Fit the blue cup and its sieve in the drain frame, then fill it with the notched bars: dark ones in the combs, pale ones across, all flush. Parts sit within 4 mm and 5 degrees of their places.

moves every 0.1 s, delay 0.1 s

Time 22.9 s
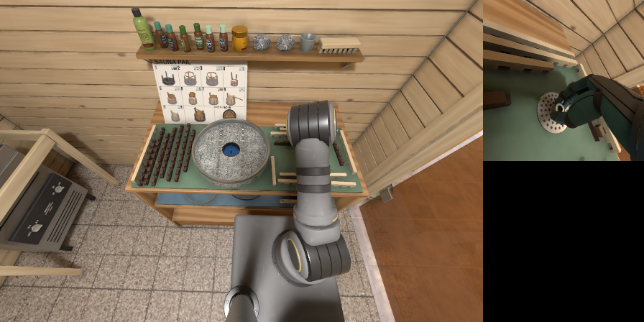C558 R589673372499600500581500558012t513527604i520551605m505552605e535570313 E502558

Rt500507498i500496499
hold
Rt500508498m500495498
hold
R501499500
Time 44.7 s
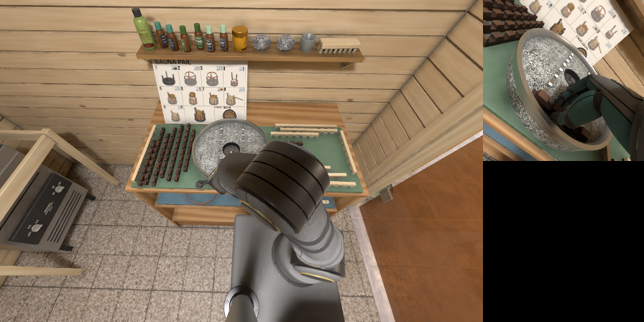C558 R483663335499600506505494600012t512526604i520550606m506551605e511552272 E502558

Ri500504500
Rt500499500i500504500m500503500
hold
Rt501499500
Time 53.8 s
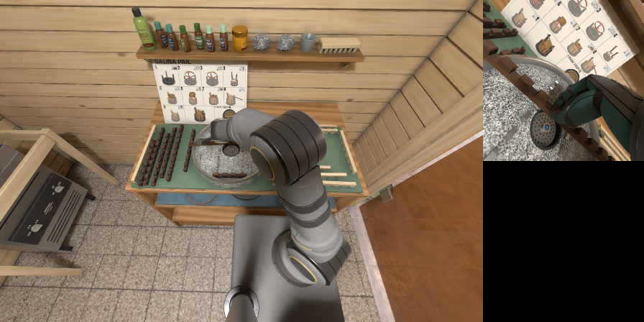C558 R482652369501600505499495600008t512528604i519548605m506549605e515555289 E502558

hold
R503504500501501500500
hold
hold
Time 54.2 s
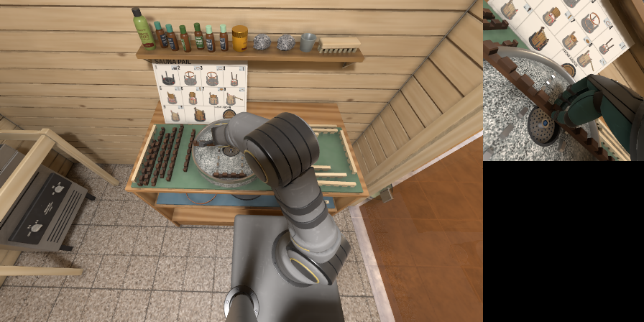C558 R485654369502600507504493600008t512528604i519548605m506549605e513556288 E502558

hold
hold
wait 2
R500501501501501500500
R499502501501502500500
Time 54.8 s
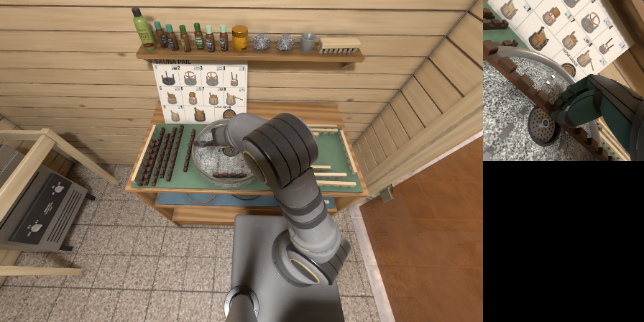C558 R485654369502600507504493600008t512528604i519548605m506549605e513556288 E502558

R499506501
R500508501
R501511501
R501512501500501500500
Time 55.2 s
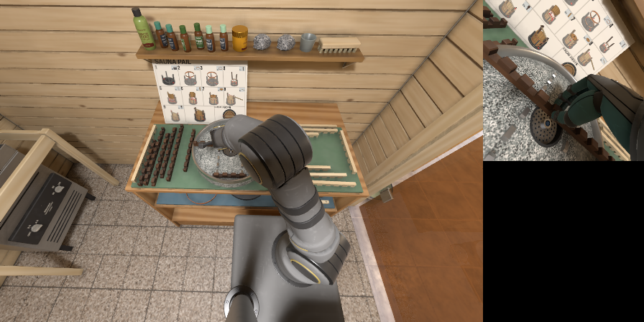C558 R484656369502600508505492600008t512528604i519548605m506549605e511557288 E502558

R501511500
R501510500
R501510500
R501509500
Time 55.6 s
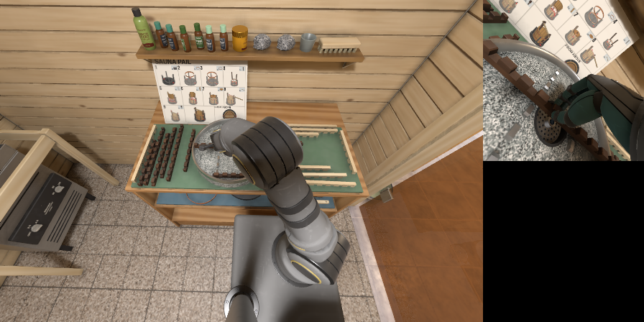C558 R484660369502600508506492599008t512528604i519548605m506549605e509559289 E502558

R501508500
R501506500
hold
hold
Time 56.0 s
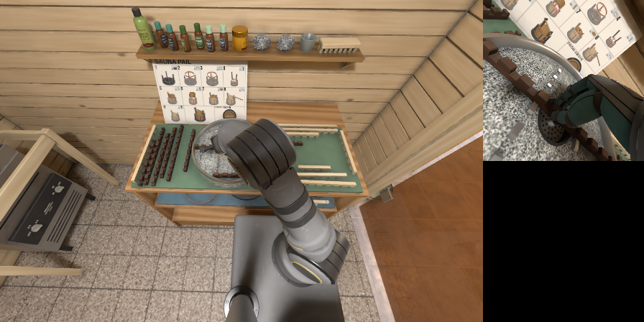C558 R484662369502600508506492599008t512528604i519548605m506549605e507560289 E502558

hold
Rt503515495m499492496
hold
hold
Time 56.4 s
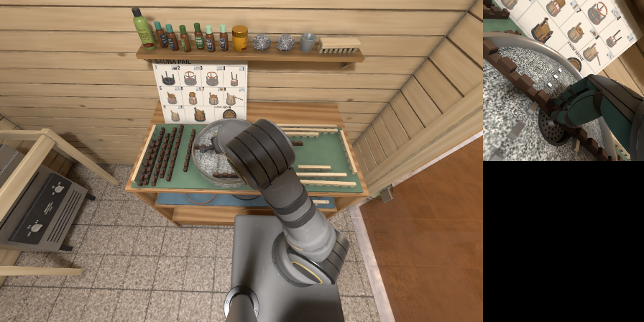C558 R484662369502600508506492599008t513528604i519548605m506549605e506561290 E502558

Rt501508498i500496499m499496499
Rt499500500i500501500m501500500
Rt500499500m500501500
Rt500499500i499502500m500502500
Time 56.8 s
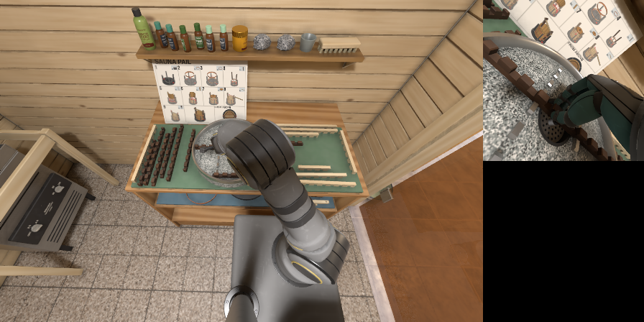C558 R484662369502600508506492599010t513527605i520549606m506550606e506561290 E502558

Rt500498500i500502500m500502500
Rt500497500i500503500m500503500
Rt500496500i500505500m500504500
Rt500498500i500504500
hold
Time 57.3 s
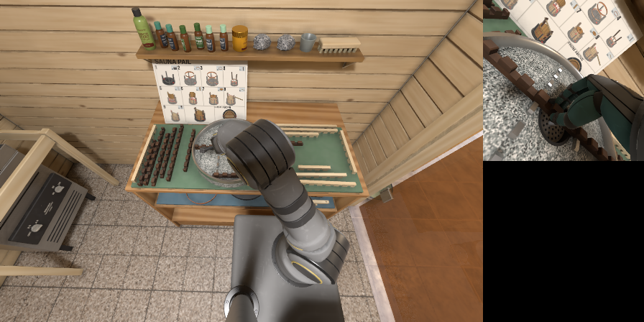C558 R484662369502600508506492599017t512523605i519553606m506553606e506561290 E502558

Ri501501500
Rt500501500
hold
R501498501
R501497501
R501493500
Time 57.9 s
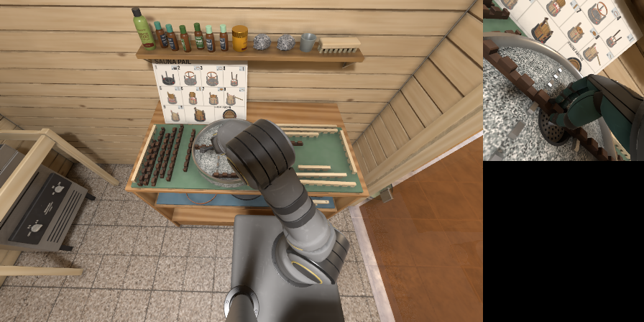C558 R484662369502600508506492599019t512523605i520556606m506555606e506561290 E502558

R501489500
R495485499499495500500
R484482498497487500500
R473483496495478500500
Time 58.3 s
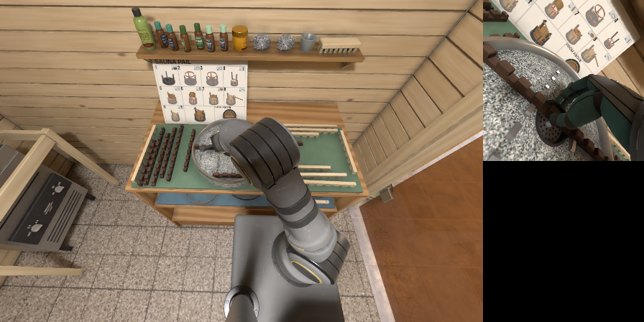C558 R484660369502600508506492600019t512524605i520556606m506555606e508559289 E502558

R465486495493470500500
R462490494492465499500
R461493494492462499500
R462495494492460498500
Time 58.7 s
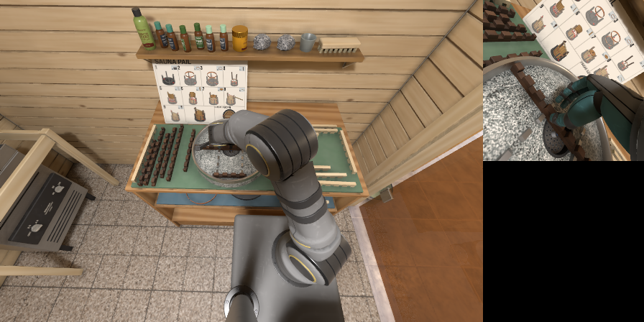C558 R475656367502600502479499598019t512524605i520556606m506555606e515557292 E502558

R463496495493460498500
R464496495493460497500
R464496495493460496500
R464497495493460495500
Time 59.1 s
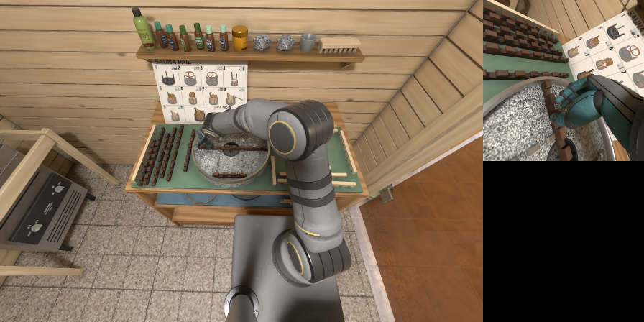C558 R463655365506600495442508581019t512524605i520556606m506555606e525562304 E502558

R464498494494460495500
R463500494494460494500
R463503493495461494500
R464510493496464494500
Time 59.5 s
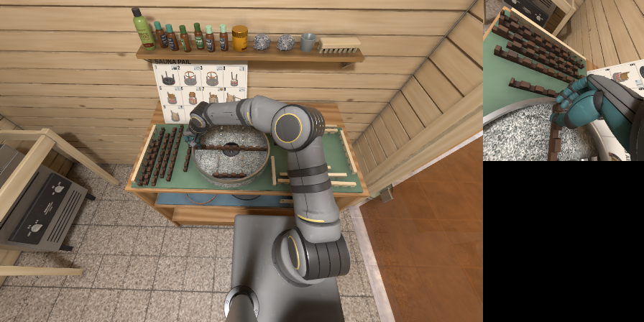C558 R452654364515599493415517549019t512524605i520556606m506555606e528574315 E502558

R467519493498469495500
R474525494499475495500
R483527496500481496500
R491524497500488498500
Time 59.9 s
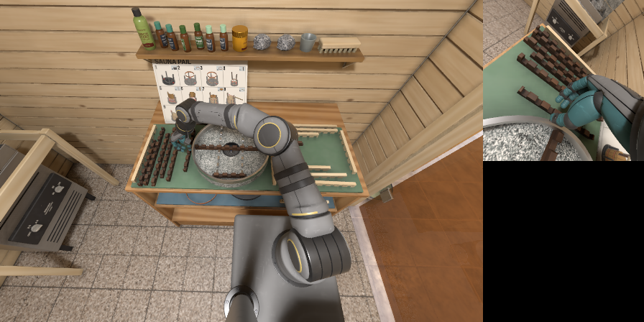C558 R441658362523597496404524516019t512524605i520556606m506555606e519588319 E502558

R497518499500493499500
R499512499
hold
R500502500
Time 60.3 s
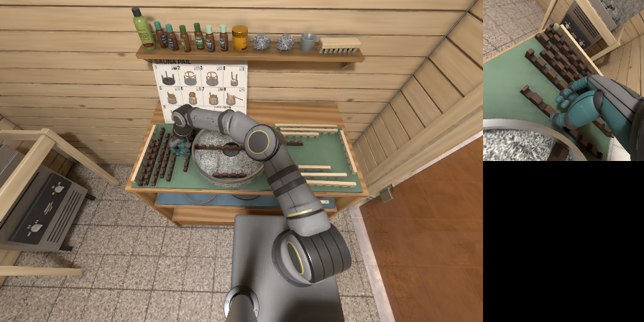C558 R439665361526597498404526506019t512524605i520556606m506555606e515595320 E502558

hold
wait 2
R502503500
R502507499
R502511499
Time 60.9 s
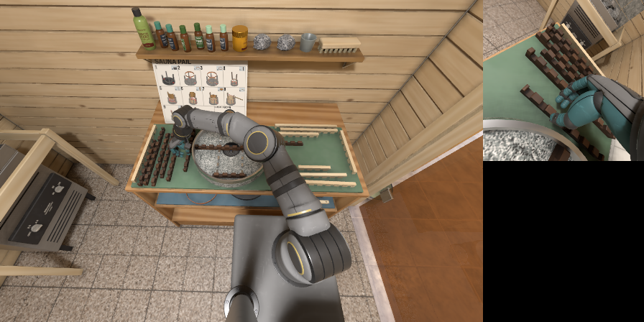C558 R439666361526597499404526505019t512524605i520556606m506555606e515595320 E502558

R502513500
R501513500
R501510500
R501507500
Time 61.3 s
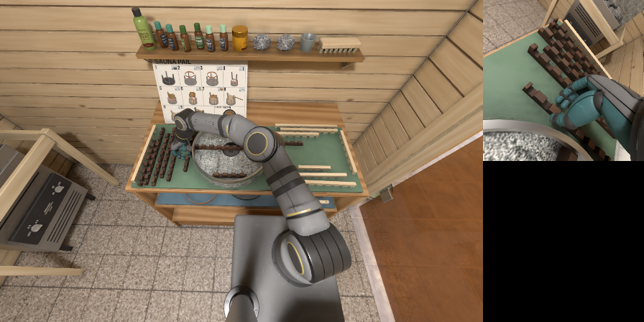C558 R439670361526597499404526505019t512524605i520556606m506555606e514597320 E502558

R501503500
hold
hold
hold
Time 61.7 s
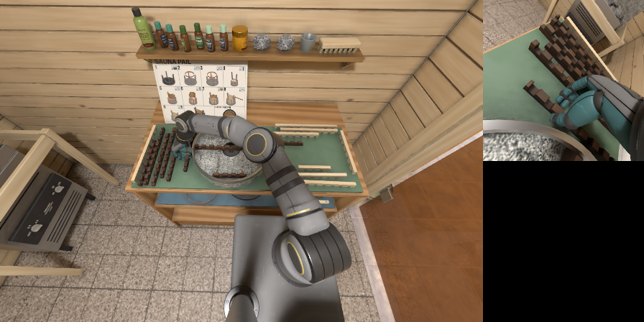C558 R439672361526597499404526506019t512524605i520556606m506555606e514598320 E502558

Rt500506500i500494500m500494500
hold
Rt500506500i500494500m500494500
Rt500501499i500493499m500498499
Rt501506498i499497499m499497498
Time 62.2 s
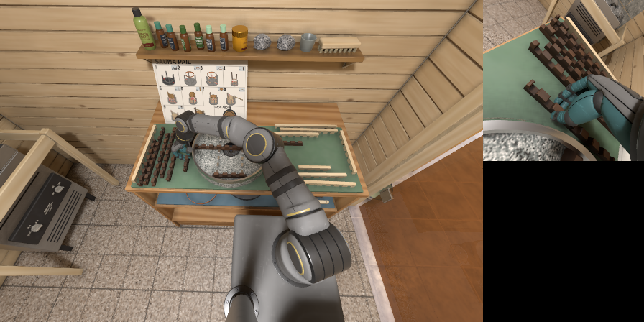C558 R439672361526597499404526505011t512527605i520550606m506550606e514598320 E502558

Rt501512496i499495498m499494497
Rt502519494i498494497m499492497
Rt502518494i498492497
Rm500492496
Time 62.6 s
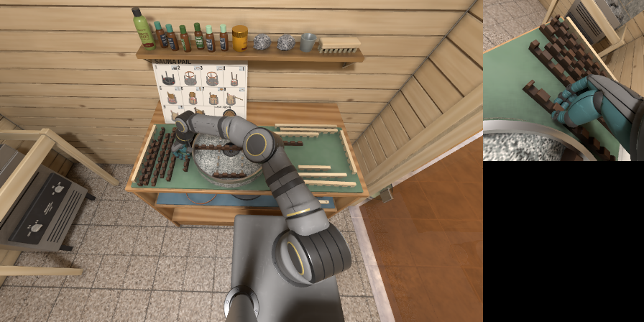C558 R439672361526597499404526505008t512529604i520549605m505550606e514598320 E502558

hold
hold
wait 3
R501496500
R501491500
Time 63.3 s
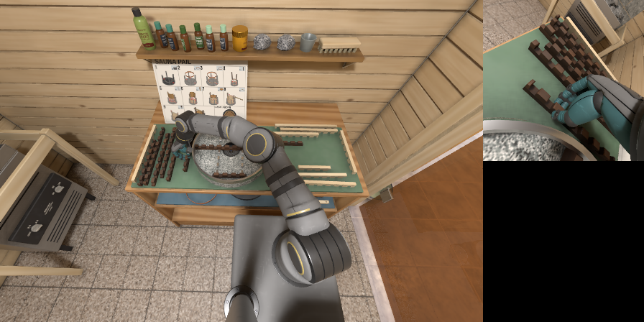C558 R439672361526597499404526505008t512529605i520549605m506550605e514598320 E502558

R501480500
R501467500500503501500e506485500
R504453503500508501500
R509443507500515502500
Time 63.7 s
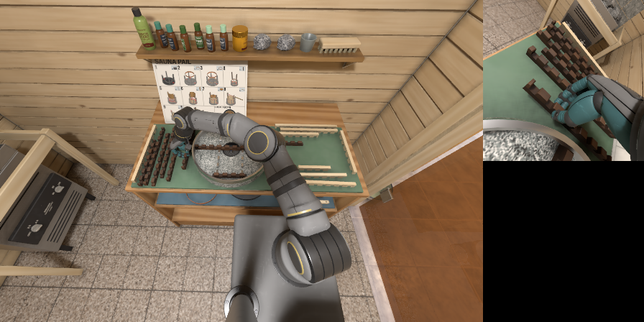C558 R439666361525597498404526507008t512529605i520549605m506550605e515595320 E502558

R517442515501523503500
R526450523502531504500
R534464530503538504500
R537479533503542504500
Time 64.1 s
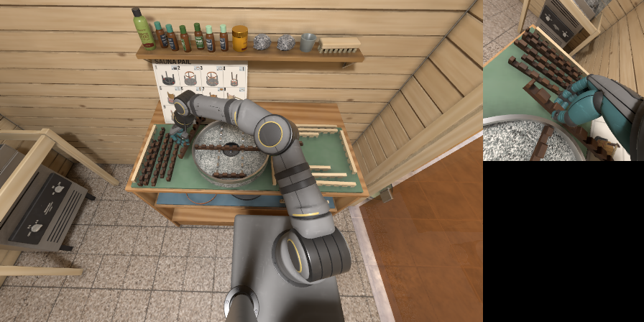C558 R444649366522597494407522530008t512529604i520549605m506550605e520585318 E502558

R538490533504543504500
R538496533504543504500
R538499533505543503500
R537500533505544503500
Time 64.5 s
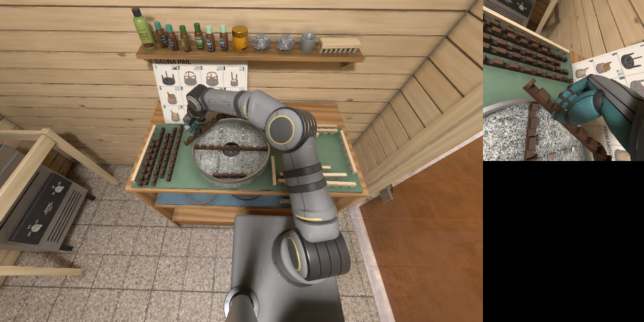C558 R455646375514598490429517569008t512529604i520549605m506550605e526575315 E502558

R537501532506543502500e493489490
R538502533506543501500
R537506532506540500500
R536510531505536500500
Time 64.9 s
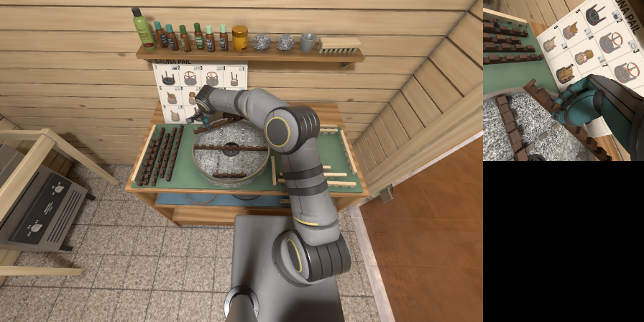C558 R466647385507599490467512594008t512529604i520549605m506550605e524571311 E502558

R531514527505530500500
R525518522504523500500
R517519515503515499500
R510516509502509499500
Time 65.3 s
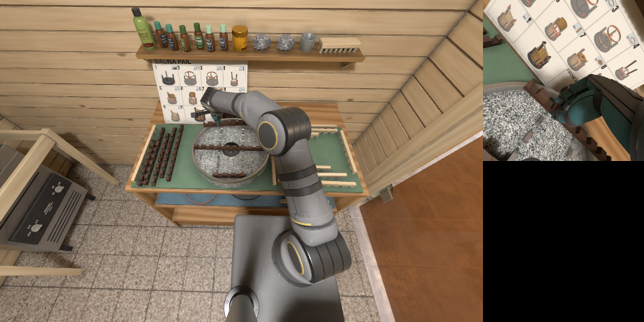C558 R475651393504600493498507600008t512529604i520549605m506550605e521573312 E502558

R505511504
R502506501
hold
hold
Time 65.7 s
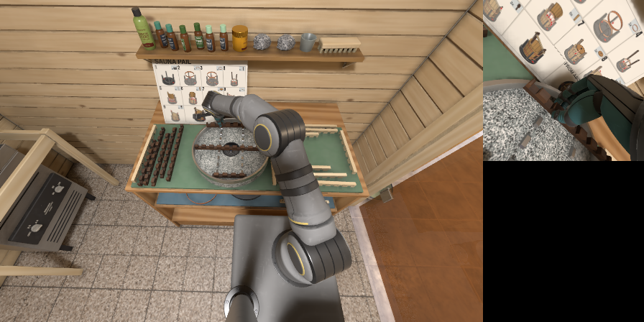C558 R477655395505600494503506600008t512529604i520549605m506550605e519575313 E502558

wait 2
R501500499499501500500
R501502499498502500500
R501505499
R501507500
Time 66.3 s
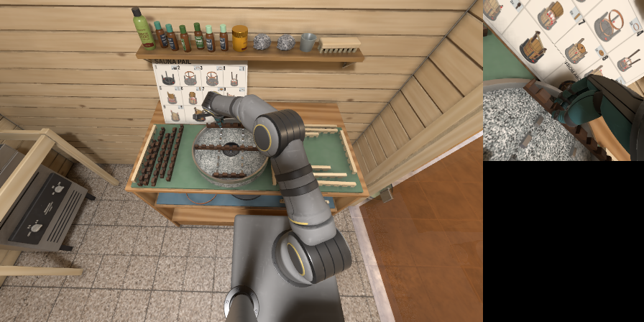C558 R477655395505600493504507600008t512529604i520549605m506550605e519576313 E502558

R501510500
R501511500
R501511500
R501510500
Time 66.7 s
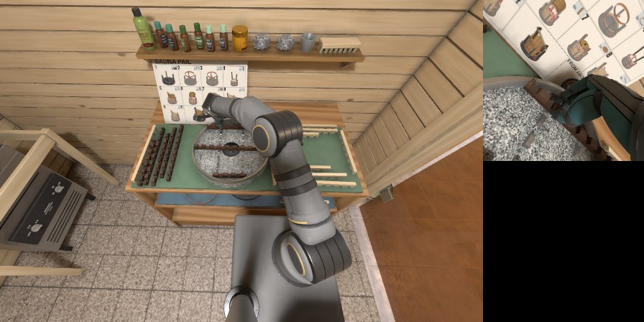C558 R477658395505600492505508600008t512529604i520549605m506550605e518577314 E502558

R501509500
R501509500
R501508500
R501506500
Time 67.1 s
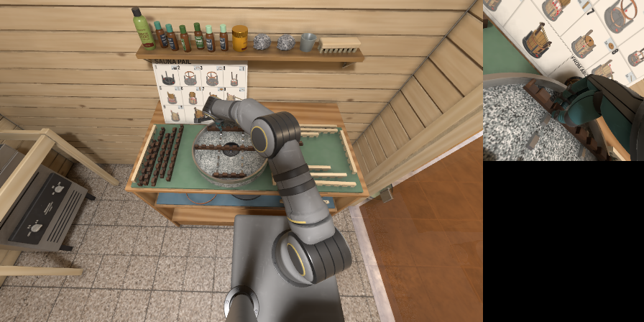C558 R477661395505600492505508600008t512529604i520549605m506550605e518579314 E502558

hold
R501501500
hold
hold
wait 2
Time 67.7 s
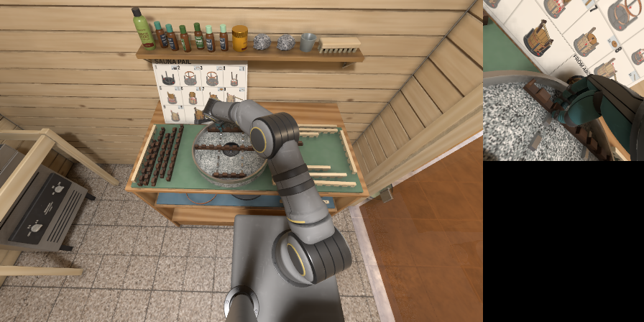C558 R477663395505600492505508600008t512529604i520549605m506550605e517579315 E502558

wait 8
Rt501510497i500495499m499495499
Rt500502500i500499500m500499500
Rt500499500i500501500m500501500
Rt500499500i499502500m500501500
Rt500499500i500503500m500502500
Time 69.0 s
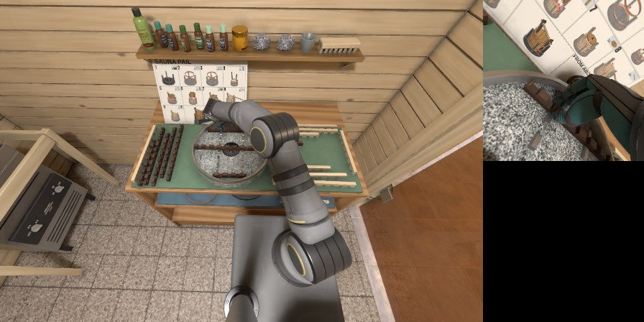C558 R477663395505600492505508600010t512527605i520550606m506550606e517579315 E502558

Rt500498499i500504500m500503499
Rt500496499i500506500m500504499
Ri500506500
Rt500498500i500506500
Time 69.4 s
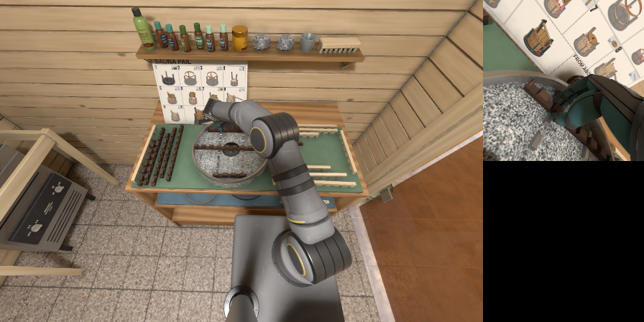C558 R477663395505600492505508600015t512525604i519552605m506553605e517579315 E502558

hold
Ri500504501
hold
R501499500
R501498500i501502501
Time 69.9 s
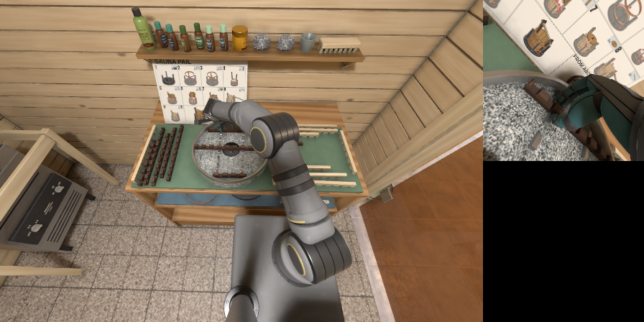C558 R477663395505600492505508600021t512523604i519557605m506555605e517579315 E502558

R501495500
R501490500
R501483500i500498500
R501474500t501500500
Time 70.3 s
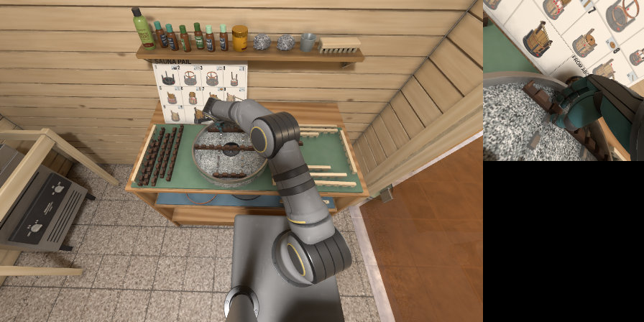C558 R477661395505600492505508600022t512523604i520558606m506555605e518579314 E502558

R501469500i500497499
R501470500
R501477500t500501500
R500485500m499500500
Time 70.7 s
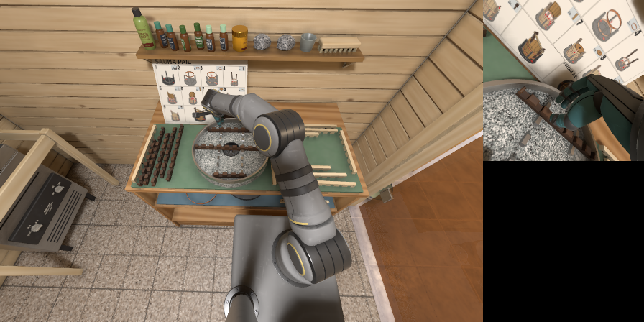C558 R477653395505600492505508600020t513523604i520555605m506555605e519575313 E502558

hold
hold
hold
hold
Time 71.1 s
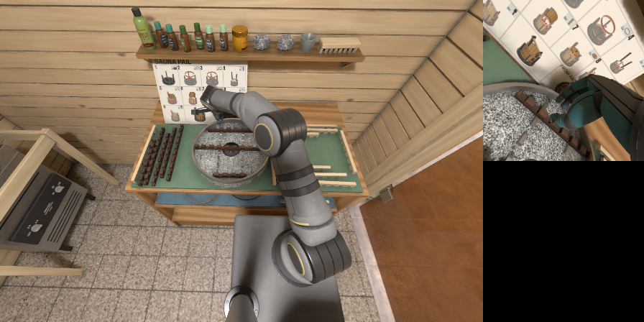C558 R477650395505600492505508600019t513524604i520555605m505555605e519574312 E502558

hold
B500504500
B500512500
R500500500 B500522500
B500532500
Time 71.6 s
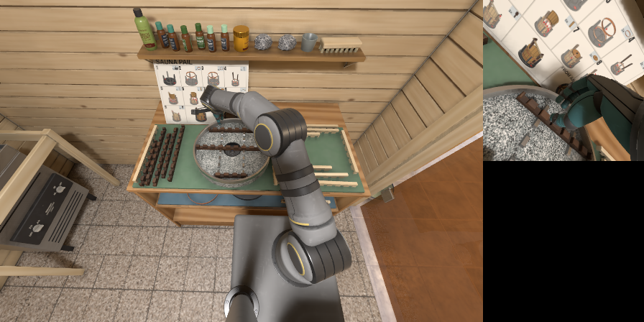C559 R475651397505600492503508600019t513524604i520555605m505555605e519575315 E502558

B500541500
B500550500
B500558499
B500564499
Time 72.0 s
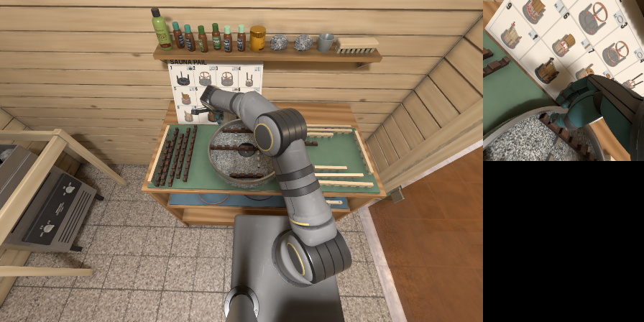C559 R474650395505600492504508600019t513524604i520555605m505555605e520574312 E502558

B500568499
B500571500
B499574500
B499574500
